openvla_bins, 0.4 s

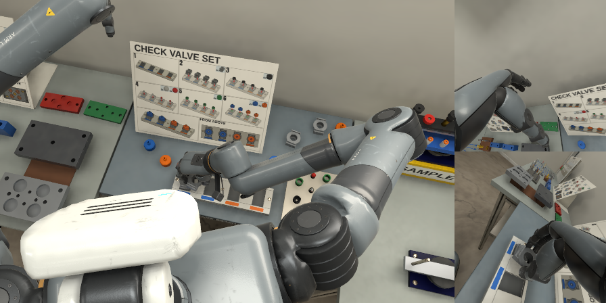R -93 79 1014, 0 42 91, -94 -30 14, 38, tips 17 18 124, 26 73 125, 6 72 125, -14 42 57. L -242 -290 714, 0 42 91, 21 89 -41, 96, tips 17 13 122, 29 -106 123, 6 -107 125, -18 -107 121. Camera 1032, 0 -42 -91

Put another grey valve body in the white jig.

158 137 141 128 107 85 61 128 128 128 128 128 128 128 128 128 128 128 128 128 128 128 128 128 128 255 128 128 128 128 128 128 128 128 128 128 128 128
